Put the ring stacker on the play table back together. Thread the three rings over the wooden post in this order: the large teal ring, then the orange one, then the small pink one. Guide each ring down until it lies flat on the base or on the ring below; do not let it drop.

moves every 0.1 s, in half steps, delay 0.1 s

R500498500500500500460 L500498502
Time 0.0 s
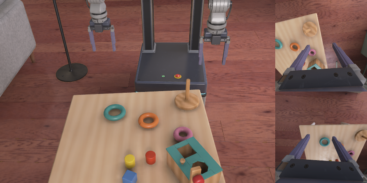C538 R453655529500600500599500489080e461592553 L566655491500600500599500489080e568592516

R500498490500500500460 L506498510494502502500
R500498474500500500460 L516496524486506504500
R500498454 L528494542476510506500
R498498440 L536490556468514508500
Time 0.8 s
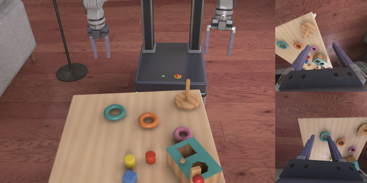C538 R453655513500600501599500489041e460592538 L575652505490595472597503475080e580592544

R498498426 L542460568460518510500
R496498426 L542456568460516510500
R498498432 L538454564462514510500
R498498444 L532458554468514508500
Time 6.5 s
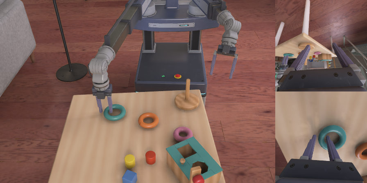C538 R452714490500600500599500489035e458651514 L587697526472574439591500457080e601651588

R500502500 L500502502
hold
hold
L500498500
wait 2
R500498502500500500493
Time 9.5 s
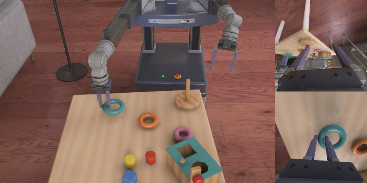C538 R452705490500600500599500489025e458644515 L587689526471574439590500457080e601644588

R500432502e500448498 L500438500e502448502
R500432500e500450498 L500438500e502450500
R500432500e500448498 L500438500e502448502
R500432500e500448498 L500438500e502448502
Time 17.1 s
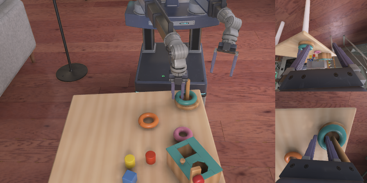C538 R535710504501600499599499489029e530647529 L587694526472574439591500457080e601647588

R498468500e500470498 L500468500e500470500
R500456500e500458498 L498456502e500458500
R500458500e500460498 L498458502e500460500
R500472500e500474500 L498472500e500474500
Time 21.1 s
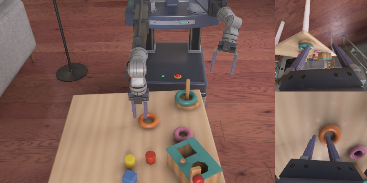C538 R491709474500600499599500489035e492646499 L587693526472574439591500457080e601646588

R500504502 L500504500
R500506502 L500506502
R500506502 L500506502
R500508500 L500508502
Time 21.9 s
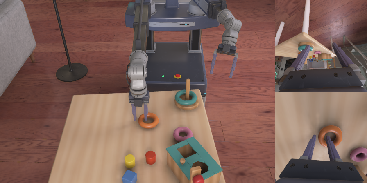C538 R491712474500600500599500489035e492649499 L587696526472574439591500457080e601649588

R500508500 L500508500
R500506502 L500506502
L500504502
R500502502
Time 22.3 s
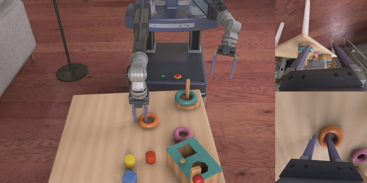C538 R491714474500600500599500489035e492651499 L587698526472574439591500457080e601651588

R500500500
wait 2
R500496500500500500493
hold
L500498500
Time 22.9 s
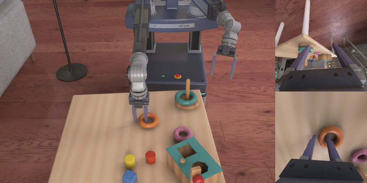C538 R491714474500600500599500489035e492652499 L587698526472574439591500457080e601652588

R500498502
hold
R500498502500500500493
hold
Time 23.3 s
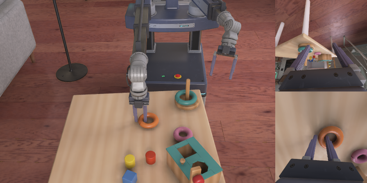C538 R491714474500600500599500489026e492651499 L587698525472574440591500457080e601651588

R500498500500500500493
hold
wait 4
R500490500e498494500 L500490502e502494500
R500478500e498480500 L500478502e502480500
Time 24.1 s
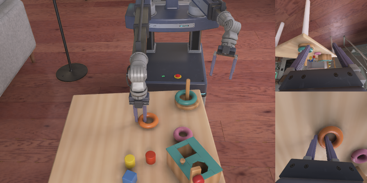C538 R491714474500600500599500489025e492651499 L587698525472574440591500457080e601651588

R500462502e498464500 L500460500e502464500
R500448502e498454502 L500448500e502454502
R500434502e498448502 L500436500e502448506
R500432500e498448500 L500432502e502448508
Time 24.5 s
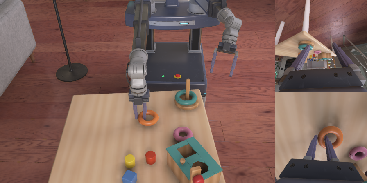C538 R491709474500600500599500489025e492646499 L587693525471574439590500457080e601646588

R500432500e498448500 L500434502e502448506
R500434500e500450500 L500438500e502450502
R500432500e500448500 L500440500e500448500
R500432500e498450500 L500440500e500450500
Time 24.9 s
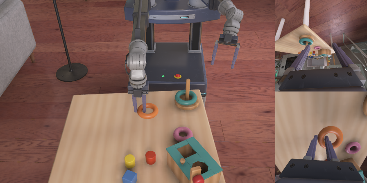C538 R491699474500600500599500489025e492636499 L587682526471573438590500457080e601636589

R500432502e498448500 L500438502e500448502
R500434502e498448502 L500440500e500448500
R500434502e498450502 L500440500e500450500
R500434500e498448500 L500440500e500448500
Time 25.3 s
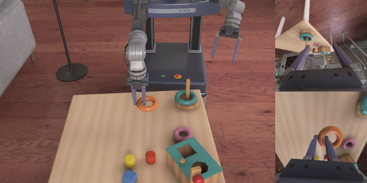C538 R491689474500600500599500489025e492626499 L587672526471573438591500457080e601626589

R500440500e498448500 L498446502e500448498
R500452500e498454500 L500458502e498454494
R500470502e498472500 Le498472496
Re498492500 L500490500
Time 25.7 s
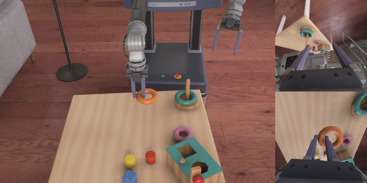C538 R491679474500600500599500489025e492616499 L587663526471574439590500457080e601616588

hold
R500498500
L500498502
hold
R506498506
R526498520
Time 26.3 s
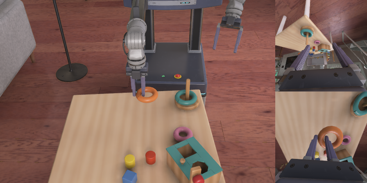C538 R491678474500600500599500489025e492615499 L587662525472574439591500457080e601615588

R552498538
R580498556
R594498565
R604498571
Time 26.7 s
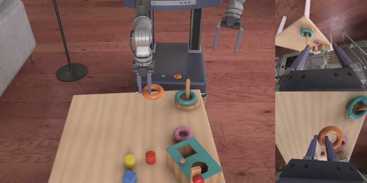C538 R499678479500600500599500489025e500615505 L587662526472574439591500457080e601615588

R602498573
R602498573
R600498569
R588498561
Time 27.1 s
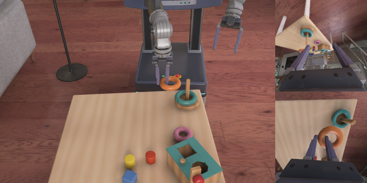C538 R519678493499600499599501489025e517615518 L587662526472574439591500457080e601615588

R570498550
R548498536
R530498522
R516498510
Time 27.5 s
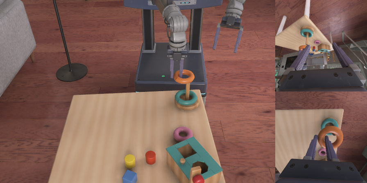C538 R533678503499600499599501489025e529615528 L587662526472574439591500457080e601615588

R506498504
hold
hold
R498500500 L498500500
R498508500e498512500 L498508500e500512500
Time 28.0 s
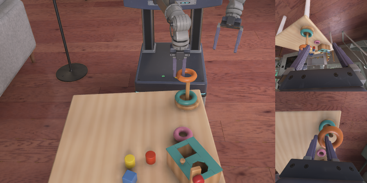C538 R535678504500600500599500489025e531615529 L587662526472574439591500457080e601615588

R500524500e498526500 L498524500e500526500
R500542500e498540500 L500542502e500540498
R500556502e500550502 L500556502e500550496
R500564502e498552502 L500562500e498552494
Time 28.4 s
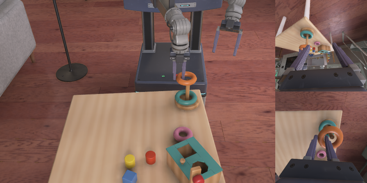C538 R535683504500600500599500489025e531619529 L587667526472574440591500457080e601619588

R500562502e498552502 L500560500e498552494
R500562500e498552500 L500558500e500552496
R500562500e498550500 L500556502e500550498
R500562500e498550500 L500556500e500550498
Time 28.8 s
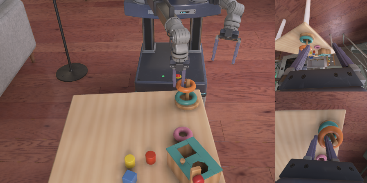C538 R535693504500600500599500489025e531629529 L587678526472575441590500457080e601629587

R498560500e498550500 L500554500e500550500
R498552500e498552500 L500546500e502552504
R498536500e498538500 L500530502e502538506
hold
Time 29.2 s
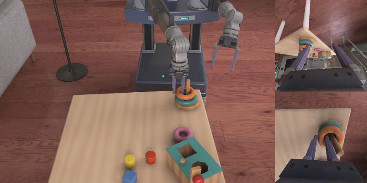C538 R535703504500600500599500489025e530639529 L587687525472575440591500457080e601639588

hold
R500500502 L498500498
hold
hold
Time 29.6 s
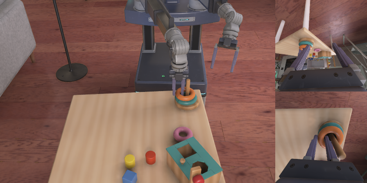C538 R535704504500600500599500489025e530641529 L587688526472574439591500457080e601641588

R500500500 L500498500
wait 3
R500500500500500500510
R500500500500500500504
hold
hold
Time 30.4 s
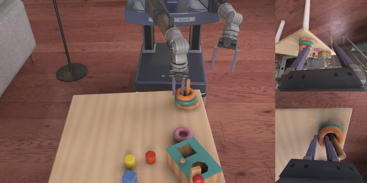C538 R535704504500600500599500489028e530641529 L587688526471574439591500457080e601641588

hold
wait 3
R498496500 L500496500
R498484500e500488500 L500486500e500488500
R500470500e500472500 L500470500e500472500
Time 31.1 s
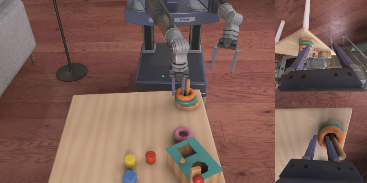C538 R535704504500600500599500489029e531641529 L587688526471574439591500457080e601641588

R500460500e500462500 L498460502e500462500
R500462500e500466500 L498462502e500466500
hold
hold
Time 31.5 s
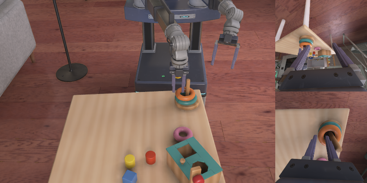C538 R535699504500600500599500489029e530636529 L587682526471574439590500457080e601636588

hold
R492498478494504502500
R486496450488508502500
R483496418482514504500
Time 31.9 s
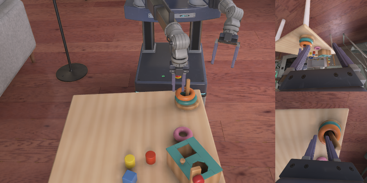C538 R535698503499600499599501489029e530635528 L587682526471574439590500457080e601635588

R487494398478518506540
R495490386474520506540
R501488382474520506540
R509484384474520506540
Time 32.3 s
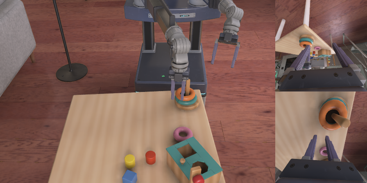C538 R532697485495599486598502478029e531635519 L587682526472574439591500457080e601635588

R513482386474520506540
R515482402476518506540
R514484420480514506534
R514486444486510504500
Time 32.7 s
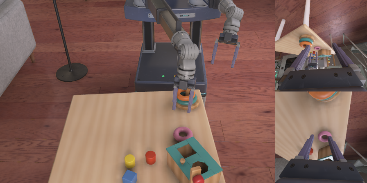C538 R534695464489595471594501465055e536635507 L587682526472574439591500457080e601635588

R510490464490506502500
R504492482
hold
R500496500
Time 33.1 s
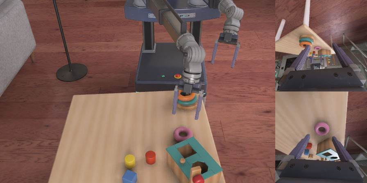C538 R536693456485593465592500461080e540635502 L587682526472574439591500457080e601635588

hold
hold
R500502500 L500502500
R500514500e500518500 L500514500e502518500
R498532500e500534498 L500534500e500534498
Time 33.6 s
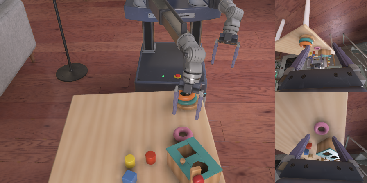C538 R536694456485593465592500461080e540635502 L587682526472574439591500457080e601635588

R498550500e498546498 L500550502e500546498
R498558500e498552496 L500558502e498552496
R500556500e500552496 L498556502e500552496
R500548502e502552504 L498548500e500552500
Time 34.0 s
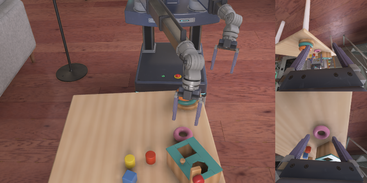C538 R536702455485593466592500461080e540643501 L587691526472575440591500458080e601643588

R500532502e502536506 L500532500e502536502
hold
hold
hold
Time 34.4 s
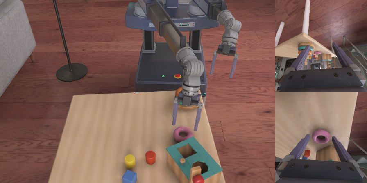C538 R536708456485593465592500461080e540650502 L587697525472574440590500457080e601650588

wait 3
R500498500
R500500500 L498500500
R500502500 L498502500
R500506502 L500506502
R500506502 L500506502
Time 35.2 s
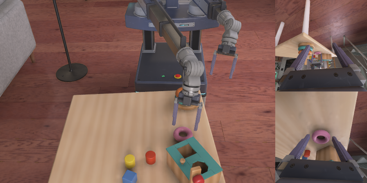C538 R536709455485593465592500461080e540650502 L587697525472574440591500457080e601650588

R500506502 L500508502
R498506500 L498508500
R498508500 L500508500
R498508500 L500508500
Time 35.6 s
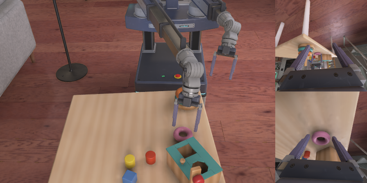C538 R536710456485593465592500461080e540652502 L587699526472574440591500457080e601652588

R500508500 L500508500
R500508500 L500508502
R500508500 L500508502
R500506502 L500508502
